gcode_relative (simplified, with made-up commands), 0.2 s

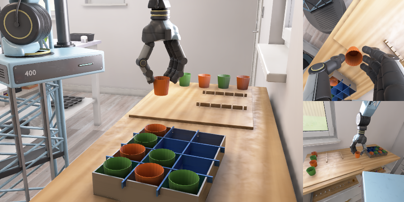R 445 253 143, 0 3 -100, 40 92 3, 49, tips 0 -36 175, 30 33 178, 0 36 178, -30 33 178. Camera 1111 -466 356, -67 68 -29, 71 70 0

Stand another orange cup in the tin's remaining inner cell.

G91 G1 X33.6 Y-31.3 Z-1.7 A0.0 B0.0 C0.0 S34.3
